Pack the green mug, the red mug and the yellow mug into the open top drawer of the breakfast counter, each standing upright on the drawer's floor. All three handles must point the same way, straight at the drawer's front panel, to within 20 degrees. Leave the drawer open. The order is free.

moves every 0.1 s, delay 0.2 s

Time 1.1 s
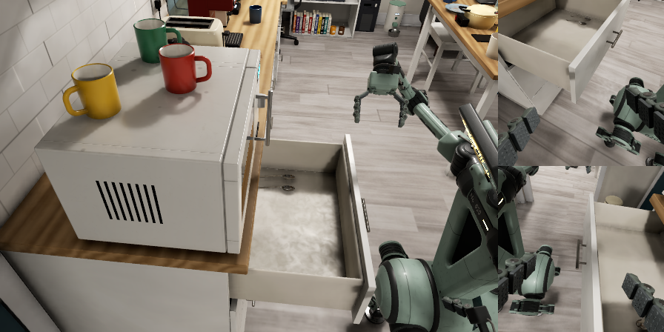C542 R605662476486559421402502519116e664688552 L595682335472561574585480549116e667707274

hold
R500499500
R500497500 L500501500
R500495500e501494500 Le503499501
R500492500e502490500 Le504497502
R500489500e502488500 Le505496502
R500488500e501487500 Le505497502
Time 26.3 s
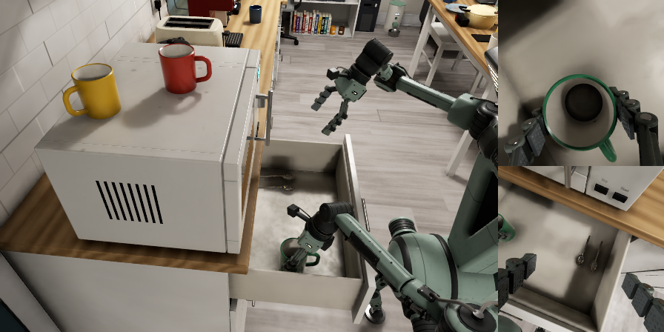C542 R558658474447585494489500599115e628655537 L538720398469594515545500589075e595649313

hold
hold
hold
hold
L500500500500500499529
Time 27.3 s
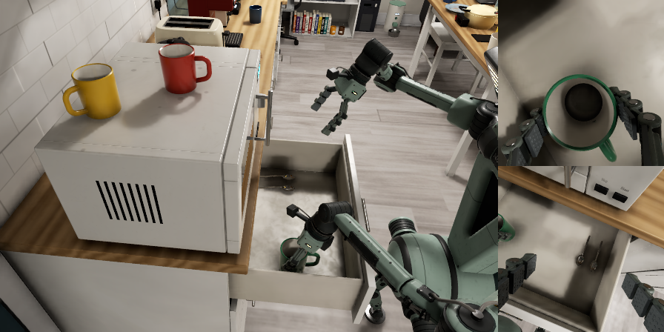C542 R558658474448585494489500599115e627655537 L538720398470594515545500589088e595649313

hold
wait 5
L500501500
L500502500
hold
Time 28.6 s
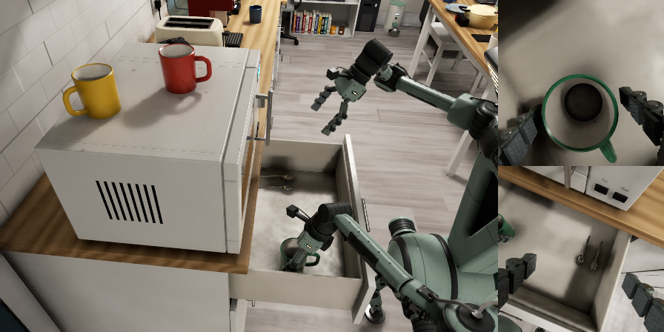C542 R558658474448585494489500599115e627655537 L539720398470594515545500589104e595649313

L503477499
L503468501501500501500
L503462505501499503500
L503459512502498504500
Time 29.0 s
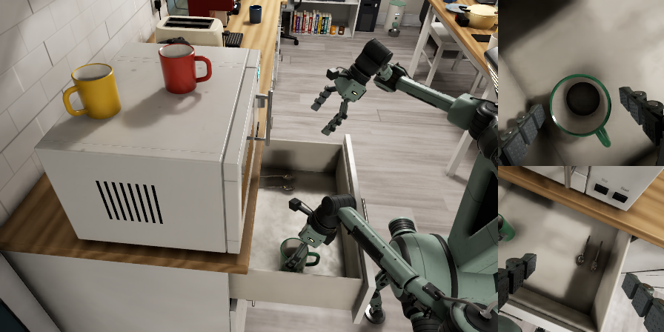C542 R558658474448585494489500599115e627655537 L540710398469594516545500589104e596645312

L502457519503497506500e499478507
L501455523504497508500e498478510
L499453525504496510500
L496452524505495511500
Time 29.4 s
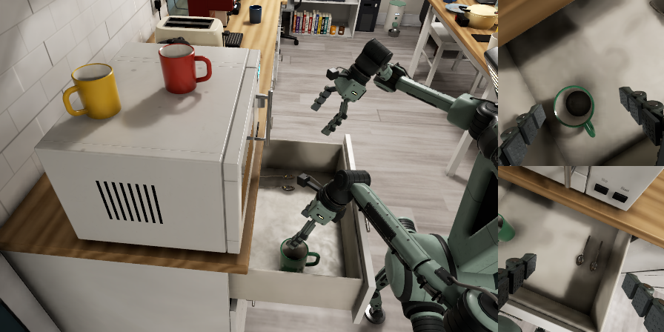C542 R558658474448585494489500599116e627655536 L540691405460590519542500591104e596636314

L493451521506495513491
L490450516506495515500
L487448514506495516481e502480508
L486448514506495516500e502479510
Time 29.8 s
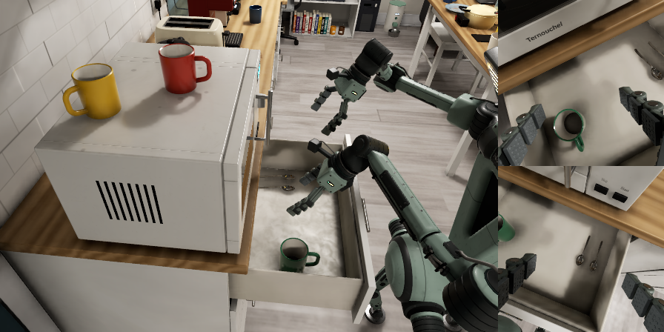C542 R558658474448585494489500599116e627655536 L537666415439576522534500594103e595629319

L486448513506494517474e501482511
L486448513505494518500e501483513
L486448513505494518488e501483515
L486448513505495517500e501484516
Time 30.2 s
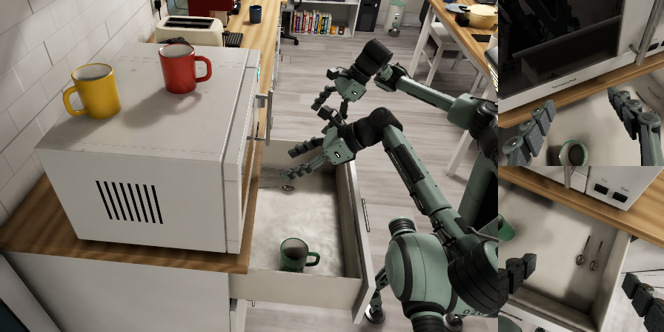C542 R558658474448585494489500599115e628655537 L531643421420556521525500597073e596620324

L486448512504495518486e500485517
L486448512503494518500e500484519
L486448513503494518486e501484521
L485450513503494518500e501487522
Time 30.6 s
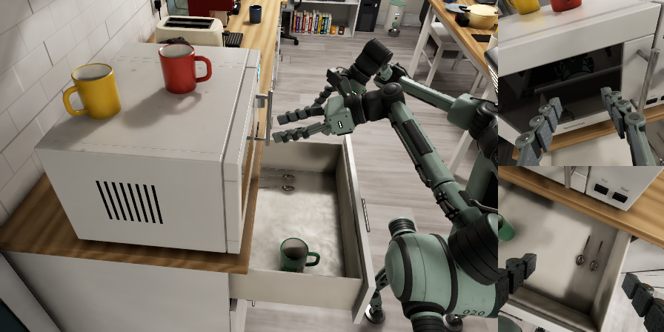C542 R558658474448585494489500599115e628654537 L525623426408535516518500598056e596613332

L483455512503495518500e500490523
L477464513503495518500
L471476513502496518500
L468490513501497516500
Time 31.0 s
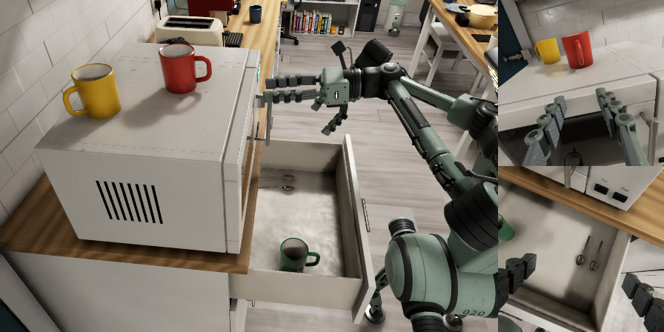C542 R558658474447585494489500599116e627655536 L517603431401509509509500600046e595608343

L469500510501497514500
L477503507501498510500e495506515
L486504505500500506500e499500509
L494502502
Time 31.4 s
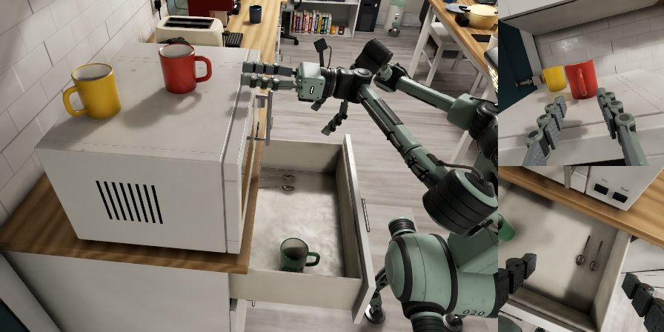C542 R558658474448585494489500599115e627655536 L504601436401488504504500600046e592612352

L498502500
hold
hold
L498501500e501497502
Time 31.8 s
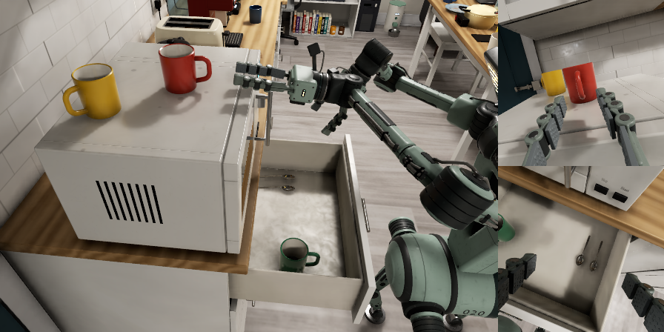C542 R558658474448585494489500599116e627655536 L503601436401486505505500600046e592612353

L494501500e503494503
L490500500e503493505
L486501500e501497505
L482502500e499502506
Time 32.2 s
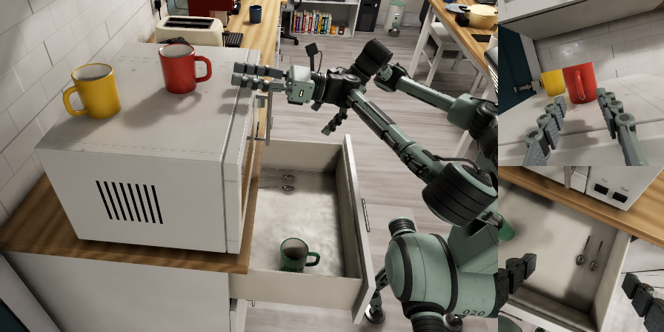C542 R558658474448585494489500599116e627655537 L500601436401487505505500600046e593610354

L480502500500501500500e497505506
L480502500e499501507
L483501500e502496509
L487500501e502497508
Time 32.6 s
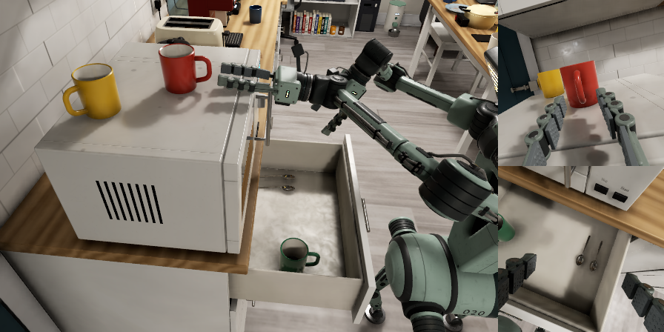C542 R558658474448585494489500599116e628654537 L492602436401487505505500600046e592611357

L490501501
L493501500
L497500500
L499500501
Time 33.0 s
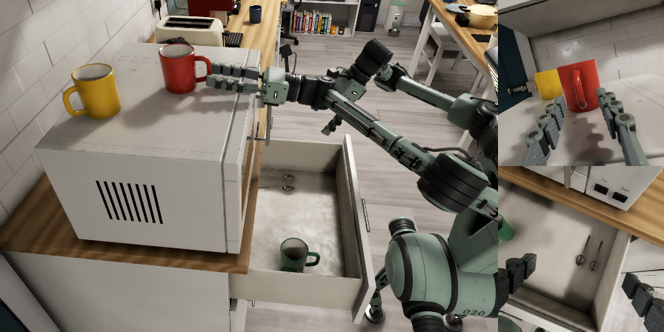C542 R558658474448585494489500599115e628655537 L487602436401486505505500600046e592610360

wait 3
L500500500500500500460
L500500500500500500460
L500500500500500500460
hold
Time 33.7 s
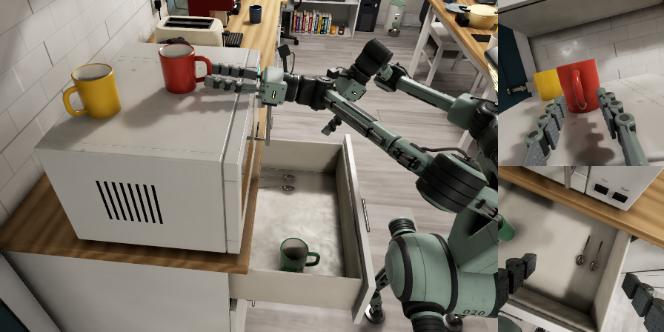C542 R558658474448585494489500599115e628655537 L487602436401486506506500600046e592611360

L500500500500500500460
hold
hold
hold
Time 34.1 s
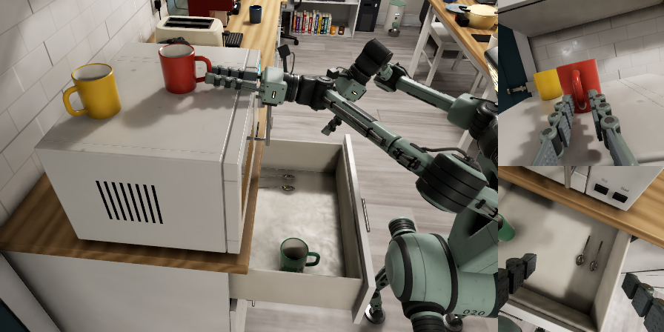C542 R558658474448585494489500599115e628655537 L487602436401487506506500600011e592611360

hold
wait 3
L500498500
L500496500
L500492500
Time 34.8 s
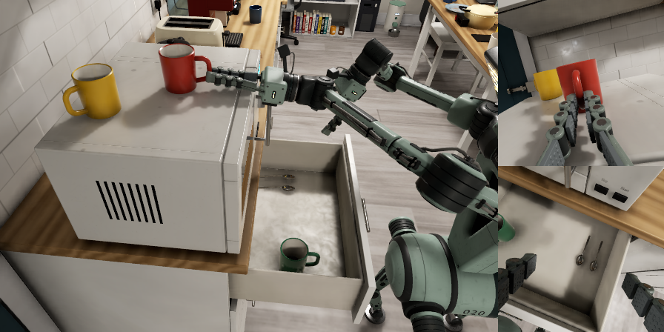C542 R558658474448585494489500599115e628655537 L487602436401487506506500600010e592611360

L501488500
L501486500
L501486500
L500488499
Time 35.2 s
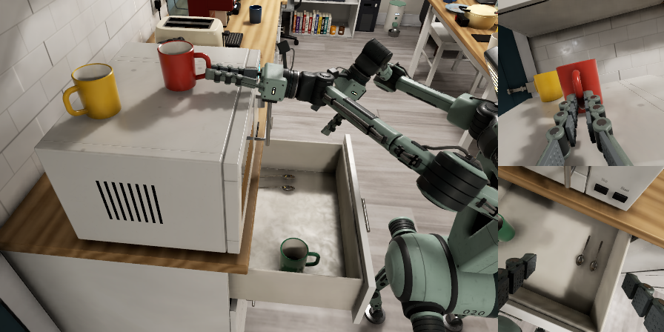C542 R558658474448585494489500599116e628655537 L487599436401487506506500600010e593609361

L500491499
L500495500
hold
hold
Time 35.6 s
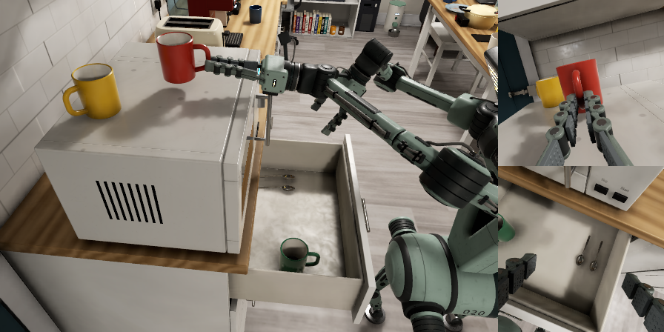C542 R558658474448585494489500599116e628655537 L487595436401487506506500600010e593608362

hold
L500499499499500501500
L500498497496500501500
L499497495493499501500
L498497493490499501500
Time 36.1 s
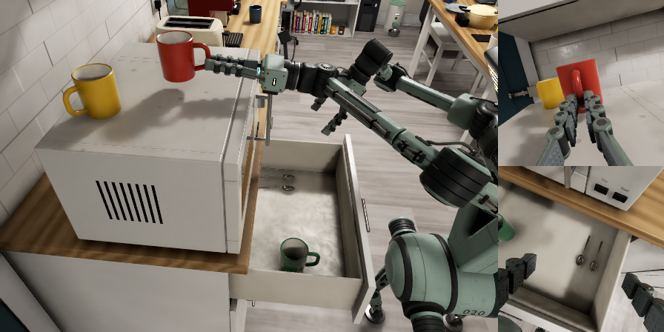C542 R558658474448585494489500599115e628655537 L486594436401487506506504600010e594608361

L497496491486498501500
L497495489484498501500e507489496
L498494489483498501500
L497495489483498500500
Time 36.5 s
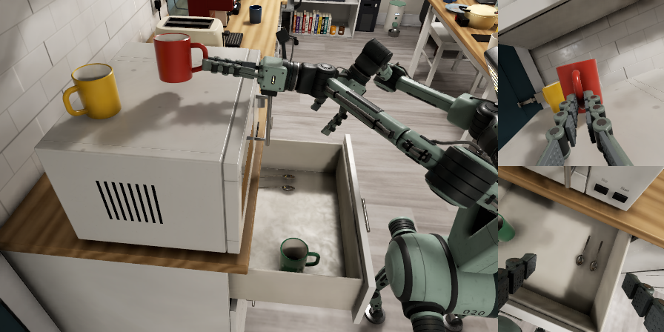C542 R558658474448585494489500599115e628655537 L485593432401488506503522597010e596605359

L496495489483498500500
L496495488482498501500
L497495488482498501500
L497496489483498501500
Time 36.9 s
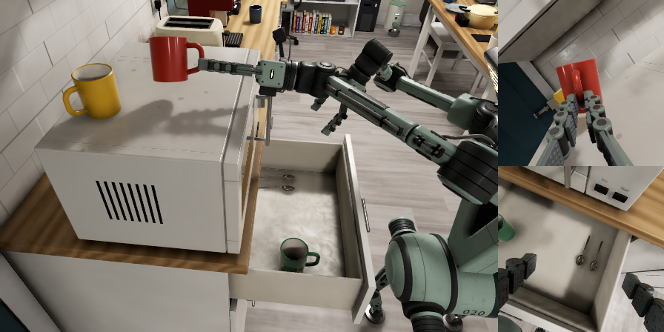C542 R558658474448585494489500599116e628655537 L484591427401491506501548588010e598601357

L497497490483499501500
L497499489483499500500
L497499489483499500500
L497499489483498501500e507491499
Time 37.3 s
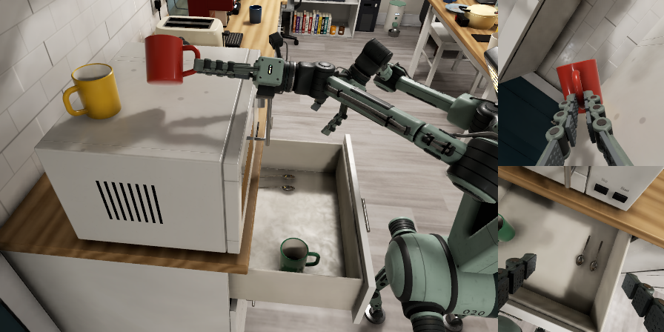C542 R558658474448585494489500599115e628655537 L482591422400493507500571570010e600598355

L497500490482498501500e507492500
L497500490482499501500e506494498
L497500489483499500500e505495497
L497499489483499501500e502498494
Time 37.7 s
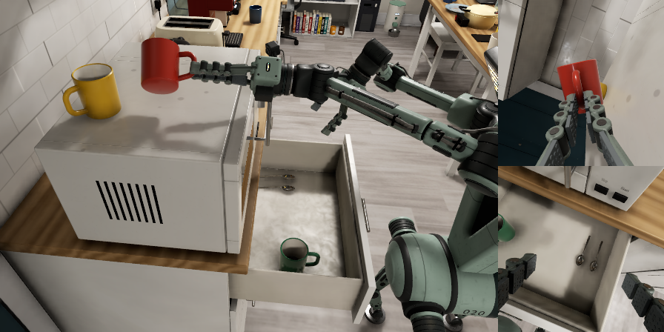C542 R558658474448585494489500599116e628655537 L481591418400495506499586551010e603595354

L497499489483499501500e499502492
L496501488483499501500e500502493
L495502488482499501500e500502492
L496501487482500501500e498503490
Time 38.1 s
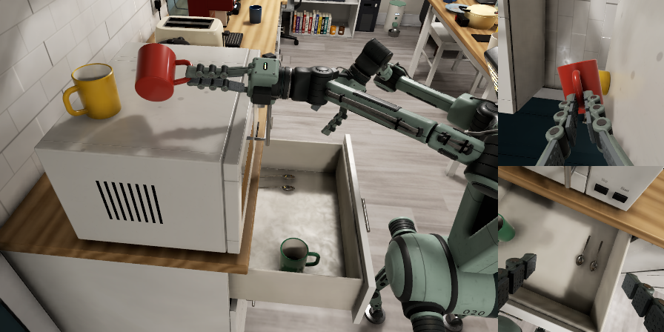C542 R558658474448585494489500599116e628655537 L479591412400497506498597523010e604595352

L496502486483500500500e497505488
L495503487483500500500e497506489
L495502488485499501500e499503493
L497502491488499501500e501500496
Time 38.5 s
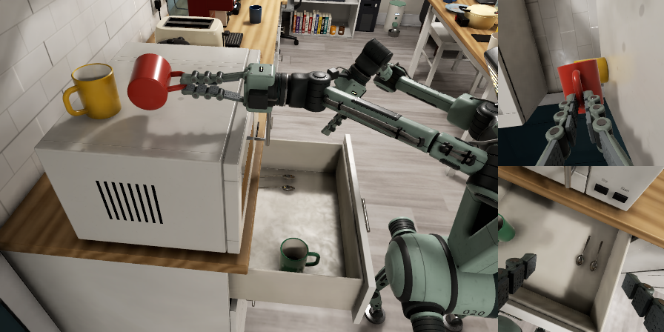C542 R558658474448585494489500599116e627655537 L477593406400500507500600497010e603597347

L499501494492500501500e500500496
L499500496495500501500e499502496
Le499503498
hold
